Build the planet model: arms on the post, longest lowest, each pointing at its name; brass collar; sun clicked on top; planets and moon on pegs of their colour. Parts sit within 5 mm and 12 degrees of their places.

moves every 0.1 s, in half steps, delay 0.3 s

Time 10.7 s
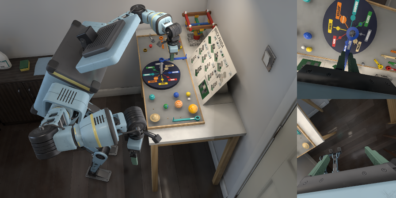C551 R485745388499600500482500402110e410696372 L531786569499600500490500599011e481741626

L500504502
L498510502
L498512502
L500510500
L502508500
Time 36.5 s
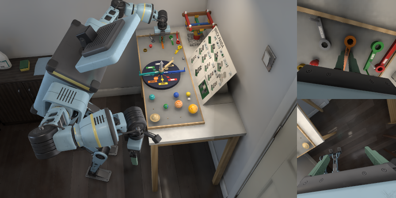C551 R485745388499600500482500402110e410696372 L519819654500600501600500510013e446743646

hold
L500500500500500500496
L500500500500500500504
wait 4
L502474500
L502442500
L500408500
L500386500
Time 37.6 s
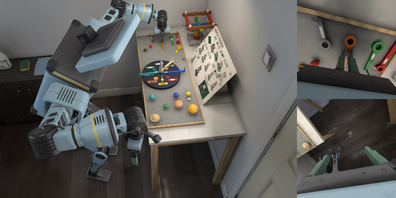C551 R485745388499600500482500402110e410696372 L519819654500600501600500510011e445742646

L500382500
L500394494
L497422466500508500500
L494450432500516500500
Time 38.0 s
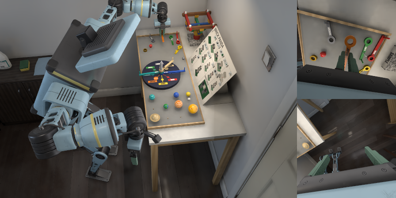C551 R485745388499600500482500402110e410696372 L519801654501600501600499510011e443740647

L489472402500524502500
L487484384500528502500
L488490376498528500500
L486496374498528502500
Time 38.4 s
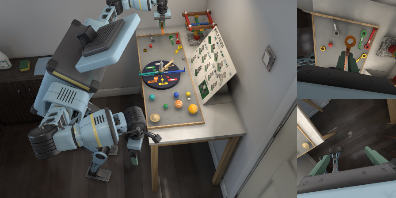C551 R485745388499600500482500402110e410696372 L518783646501600501600499504011e442738647

L486500374498530502500
L486502374498530502500
L486502374498530500500e557512482
L486506374498530500500e563512476
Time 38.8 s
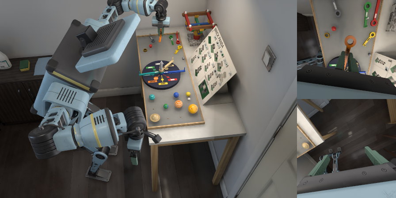C551 R485745388499600500482500402110e410696372 L515780620500600501598500482011e445739646

L488508376498530500500e573514466
L486510378498528502500e577518460
L485512382498528502500
L487518392500526500500
